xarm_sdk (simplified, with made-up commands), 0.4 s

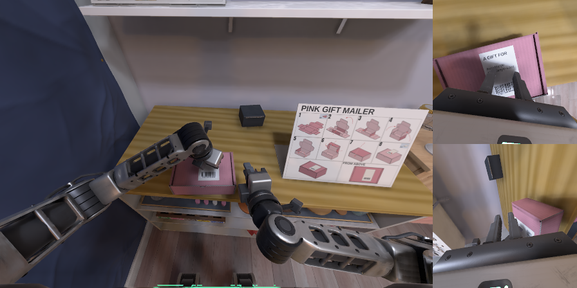R 360 -96 959, 92 7 -38, -37 -7 -92, 15. L 425 24 901, 31 -14 -94, -44 -90 -1, 36. Base. Head 0 48. Camera 118 -1 1345, 67 0 -74, 0 -100 0
right.set_servo_cartesian([360.1, -96.4, 959.4, -112.3, -2.3, -84.9])
right.set_gripper_position(116)
left.set_servo_cartesian([424.5, 24.5, 900.8, -179.3, -19.6, -26.6])
left.set_gripper_position(276)
base.move(0.0, 0.0, 0.0)
head.move(0.0, 48.0)

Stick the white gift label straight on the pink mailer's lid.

right.set_servo_cartesian([360.9, -95.8, 958.9, -112.2, -2.4, -85.2])
left.set_servo_cartesian([425.5, 25.3, 885.8, -179.4, -19.4, -26.5])
